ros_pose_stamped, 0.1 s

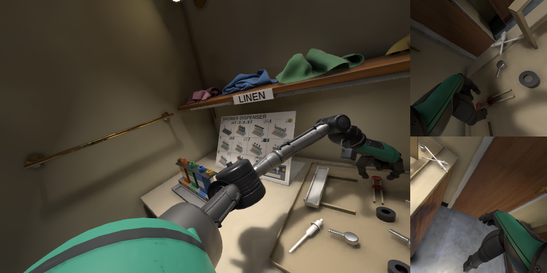R 448 -217 94, 0 0 -100, 100 1 0, 96, tips 15 -12 123, 21 106 124, 4 106 125, -13 107 122, -28 104 102. L 749 294 56, 21 14 -97, -59 81 -1, 22, tips 15 -21 124, 15 -73 125, 6 -43 74, -10 -40 66, -21 -39 59. Base. Head 67 9. Camera 176 86 439, 32 91 -27, 88 -39 -27
right_pose: {position: {x: 0.4481, y: -0.2169, z: 0.0936}, orientation: {x: -0.704, y: -0.710, z: 0.000, w: 0.000}}
right_gripper: {position: 0.0960}
right_thumb: {thumb_x: 0.0150, thumb_y: -0.0120, thumb_z: 0.1231}
right_index: {index_x: 0.0211, index_y: 0.1056, index_z: 0.1242}
right_middle: {middle_x: 0.0040, middle_y: 0.1063, middle_z: 0.1253}
right_ring: {ring_x: -0.0125, ring_y: 0.1067, ring_z: 0.1216}
right_little: {little_x: -0.0281, little_y: 0.1044, little_z: 0.1022}
left_pose: {position: {x: 0.7495, y: 0.2935, z: 0.0556}, orientation: {x: -0.306, y: 0.943, z: 0.035, w: 0.123}}
left_gripper: {position: 0.0219}
left_thumb: {thumb_x: 0.0145, thumb_y: -0.0211, thumb_z: 0.1239}
left_index: {index_x: 0.0153, index_y: -0.0727, index_z: 0.1255}
left_middle: {middle_x: 0.0064, middle_y: -0.0434, middle_z: 0.0741}
left_ring: {ring_x: -0.0097, ring_y: -0.0403, ring_z: 0.0662}
left_little: {little_x: -0.0214, little_y: -0.0391, little_z: 0.0592}
base: {forward: 0.0000, left: 0.0000, turn_left: 0.000}
head: {pan: 1.169, tilt: 0.166}

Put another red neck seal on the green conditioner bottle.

right_pose: {position: {x: 0.4480, y: -0.2170, z: 0.0935}, orientation: {x: -0.704, y: -0.710, z: 0.000, w: 0.000}}
left_pose: {position: {x: 0.7490, y: 0.2938, z: 0.0431}, orientation: {x: -0.306, y: 0.943, z: 0.032, w: 0.126}}
left_gripper: {position: 0.0220}
left_thumb: {thumb_x: 0.0146, thumb_y: -0.0209, thumb_z: 0.1239}
left_index: {index_x: 0.0144, index_y: -0.0730, index_z: 0.1254}
left_middle: {middle_x: 0.0064, middle_y: -0.0435, middle_z: 0.0740}
left_ring: {ring_x: -0.0097, ring_y: -0.0404, ring_z: 0.0659}
left_little: {little_x: -0.0210, little_y: -0.0391, little_z: 0.0588}
base: {forward: 0.0001, left: 0.0001, turn_left: 0.000}
head: {pan: 1.168, tilt: 0.166}
